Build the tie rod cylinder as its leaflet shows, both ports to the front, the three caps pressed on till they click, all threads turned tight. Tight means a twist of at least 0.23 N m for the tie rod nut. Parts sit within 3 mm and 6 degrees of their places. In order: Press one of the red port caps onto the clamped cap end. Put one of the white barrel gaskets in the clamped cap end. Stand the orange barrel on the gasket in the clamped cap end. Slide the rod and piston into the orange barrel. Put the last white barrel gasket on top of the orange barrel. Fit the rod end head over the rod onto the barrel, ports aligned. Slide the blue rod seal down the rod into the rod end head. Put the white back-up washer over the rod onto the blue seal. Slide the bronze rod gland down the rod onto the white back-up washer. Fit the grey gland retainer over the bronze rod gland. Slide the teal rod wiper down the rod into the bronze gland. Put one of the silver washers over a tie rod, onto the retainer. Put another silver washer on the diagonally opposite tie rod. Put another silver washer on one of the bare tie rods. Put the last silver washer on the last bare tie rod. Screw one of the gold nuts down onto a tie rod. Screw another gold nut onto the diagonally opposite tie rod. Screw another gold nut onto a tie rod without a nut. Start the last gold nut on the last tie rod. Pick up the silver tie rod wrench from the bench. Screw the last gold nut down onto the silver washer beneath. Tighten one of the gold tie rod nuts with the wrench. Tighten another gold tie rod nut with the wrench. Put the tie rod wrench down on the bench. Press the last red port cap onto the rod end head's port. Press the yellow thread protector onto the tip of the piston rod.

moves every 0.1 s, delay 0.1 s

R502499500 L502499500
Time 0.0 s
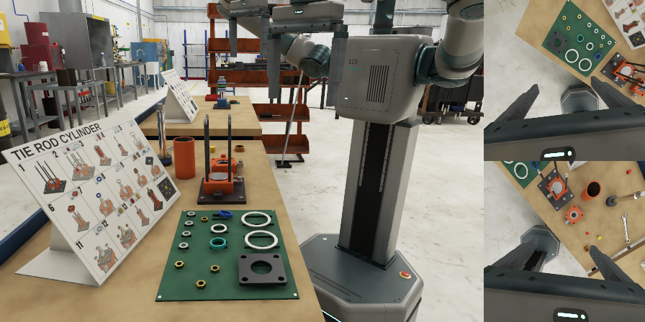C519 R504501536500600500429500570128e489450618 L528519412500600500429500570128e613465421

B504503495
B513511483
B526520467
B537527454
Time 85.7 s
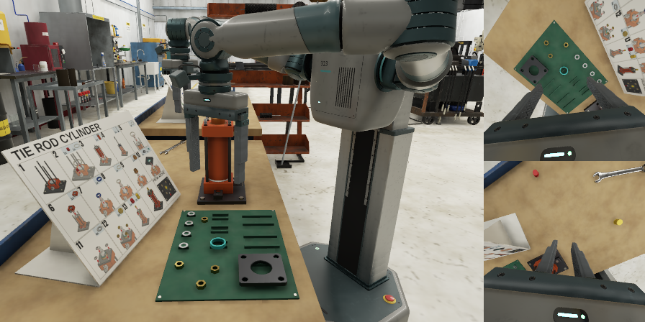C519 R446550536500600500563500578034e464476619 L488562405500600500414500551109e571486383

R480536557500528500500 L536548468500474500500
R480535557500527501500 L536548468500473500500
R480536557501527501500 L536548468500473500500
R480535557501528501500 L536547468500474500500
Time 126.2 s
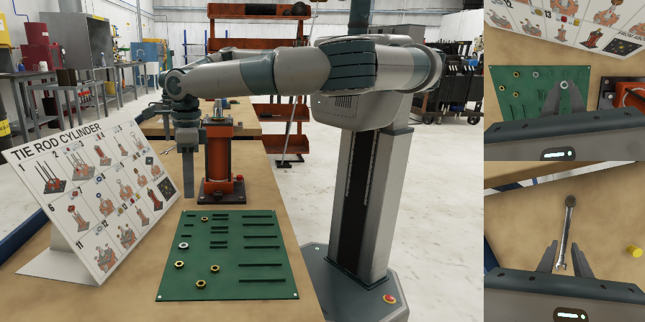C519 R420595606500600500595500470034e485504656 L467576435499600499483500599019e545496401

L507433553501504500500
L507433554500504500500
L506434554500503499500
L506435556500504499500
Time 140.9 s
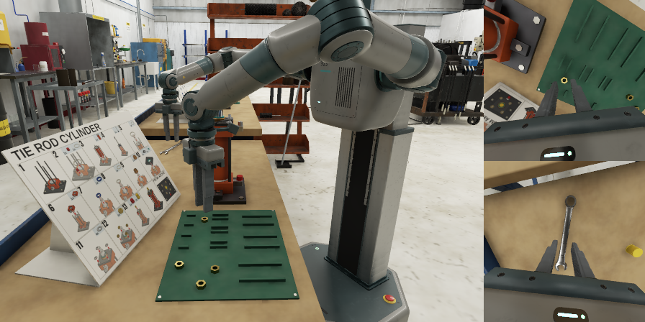C519 R420595606500600500595500470034e485504656 L475593437500600500559500419032e543485405

L501511500
L500522500500501500500
L501528500
L500525500
L501516500
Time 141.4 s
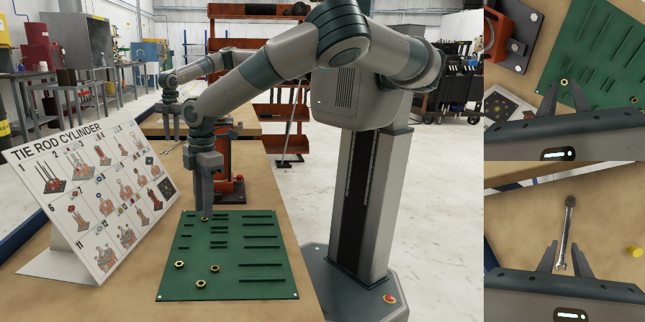C519 R420595606500600500595500470034e485504656 L475598437500600500559500419032e542488406

L501508501
hold
hold
hold
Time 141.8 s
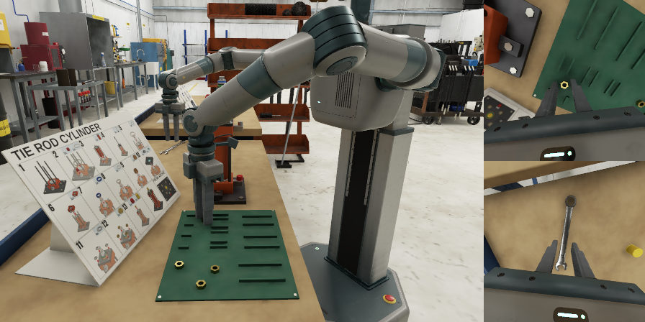C519 R420595606500600500595500470034e485504656 L475603438500600500558500419032e541491406

L501499500500500500469
hold
hold
hold
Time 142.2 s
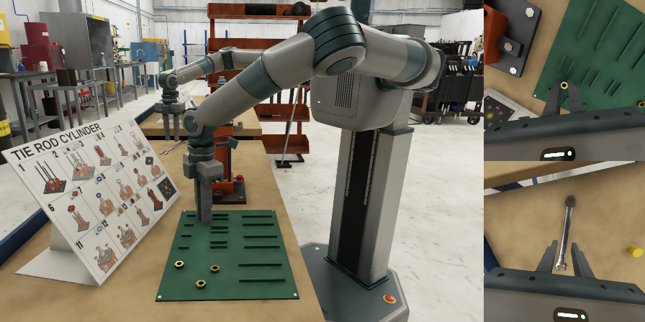C519 R420595606500600500595500470034e485504656 L475603438500600500558500419016e541491406

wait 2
L501479503500498501500
L501459507500494501500
L500437518500485500500e503457510
L501427528500477500500
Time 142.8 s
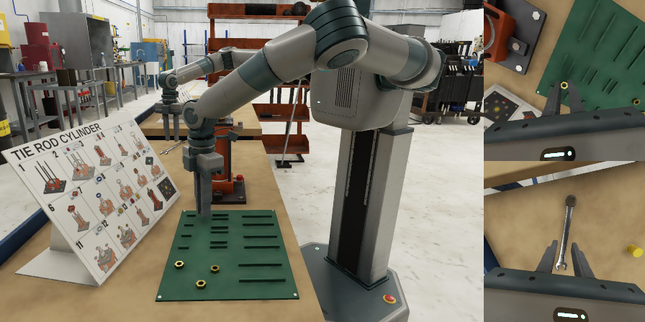C519 R420595606500600500595500470034e485504656 L475596439499600500561501421016e542488406

L500421536500471499500
L500419540500467499500
L500418542500466499500
L500419542500465500500
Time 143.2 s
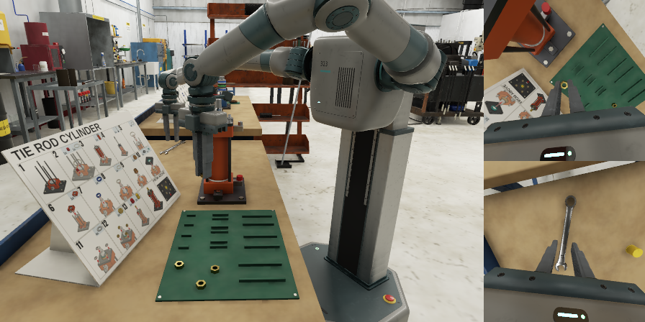C519 R420595606500600500595500470034e485504656 L474572450499600500582500443016e543471412

L500419543500464500500
L500422545501463500500e503450542
L500433547501462500500
L500449547501462500500
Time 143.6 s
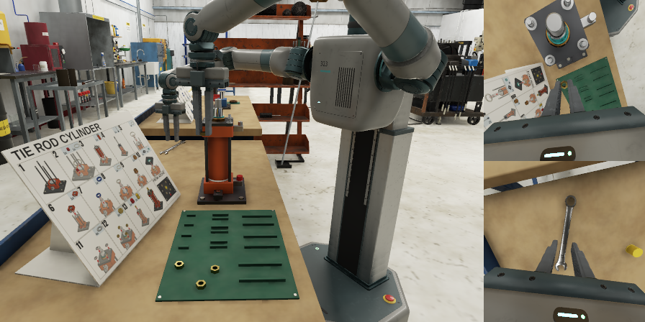C519 R420595606500600500595500470034e485504656 L473544465499600500599501484016e545450426

L500473542500466500500
L500493534500471500500
L500503522500481500500
hold
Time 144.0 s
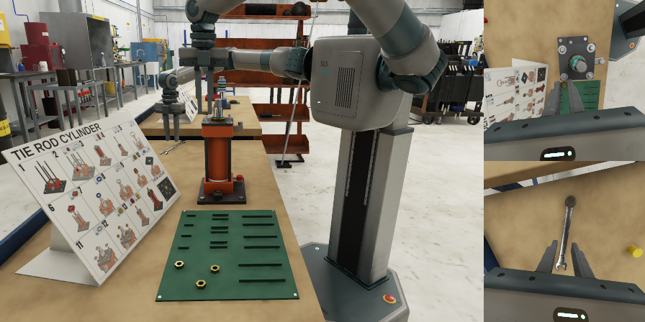C519 R420595606500600500595500470034e485504656 L473539477500600499598500518016e544443437

L501502504501496500500
L502500500
hold
hold
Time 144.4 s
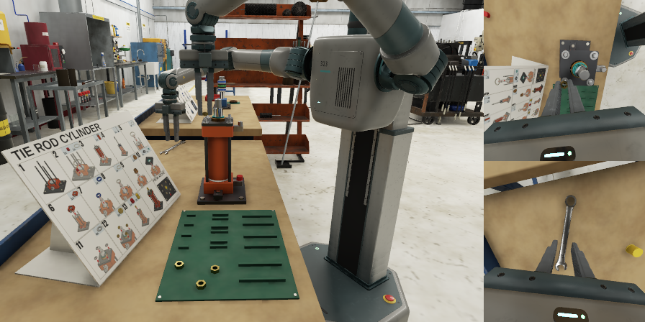C519 R420595606500600500595500470034e485504656 L473539478500600500598500521016e543443438

L502501500500487500500
L502503500500474500500
L502504500500463500500
L501504500500461500500
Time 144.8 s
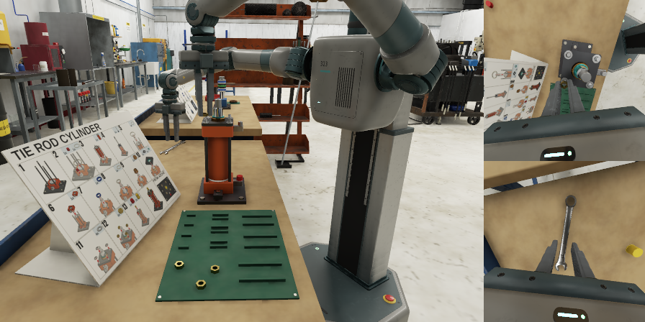C519 R420595606500600500595500470034e485504656 L473540478500600500591500541016e543442440

L501506500500470500500
L501508499500486500500
L502506499500517500500
L502504499500546500500
